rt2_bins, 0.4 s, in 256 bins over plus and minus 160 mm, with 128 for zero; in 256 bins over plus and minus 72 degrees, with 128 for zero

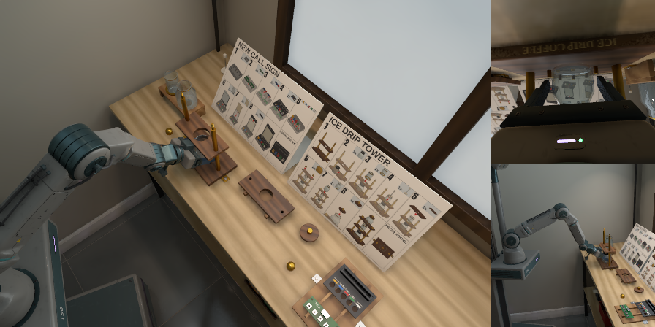R 682 334 49, 78 25 -57, -31 95 0, 92. Base. Camera 561 -397 1095, 19 50 -84, 93 -37 -1

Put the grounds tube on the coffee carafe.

0 88 114 137 128 128 128 41 128 128 128
